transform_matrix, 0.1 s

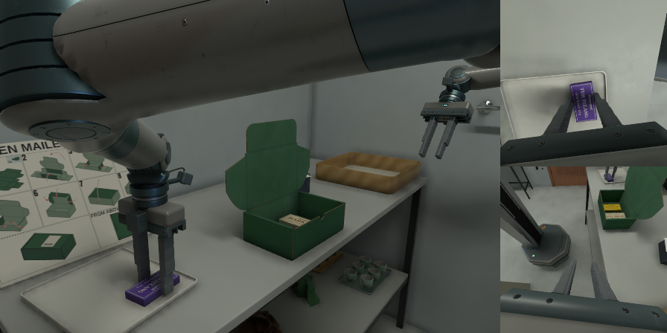R 488 -438 961, -3 58 -82, 100 -3 -6, 36. L 636 369 779, 0 0 -100, -94 -34 0, 51. Base. Camera 55 605 1161, 75 -61 -24, -63 -78 1
right matrix: 0.064 0.997 -0.032 0.488 0.816 -0.034 0.578 -0.438 0.575 -0.063 -0.816 0.961; gripper: 0.036
left matrix: 0.342 -0.940 0.001 0.636 -0.940 -0.342 0.000 0.369 0.000 -0.001 -1.000 0.779; gripper: 0.051
base: 0.000 0.000 0.000

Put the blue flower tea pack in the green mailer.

left matrix: 0.342 -0.940 0.002 0.636 -0.940 -0.342 0.000 0.369 0.000 -0.002 -1.000 0.800; gripper: 0.049
